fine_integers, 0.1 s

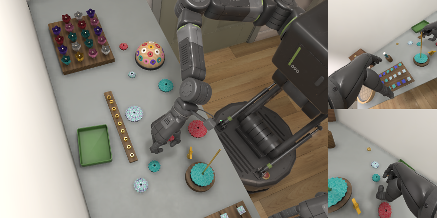R 631 -62 78, 4 23 -97, 100 -9 2, 13, tips 17 28 107, 17 68 108, 6 43 74, -10 40 66, -22 39 59. L 534 277 293, -2 -8 -100, -98 20 0, 96, tips 15 12 123, 21 -106 124, 4 -106 125, -13 -107 122, -28 -104 102. Camera 901 168 978, -34 -34 -88, -82 56 9
63133,-6160,7782,-22002,-20190,-2761,1269,1725,2775,10675,1739,6768,10787,589,4319,7375,-976,3995,6590,-2175,3894,5938,53438,27698,29255,19410,-23850,830,9600,1506,1200,12308,2108,-10565,12424,400,-10618,12530,-1252,-10691,12154,-2812,-10437,10222

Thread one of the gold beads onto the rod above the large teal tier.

67699,-9660,6233,-21932,-21211,-1727,1726,1666,2336,10666,1714,6476,10790,589,4321,7387,-977,4095,6592,-2156,3890,5934,53422,27714,29265,19410,-23860,824,9600,1506,1200,12308,2108,-10565,12424,400,-10618,12530,-1252,-10691,12154,-2812,-10437,10222
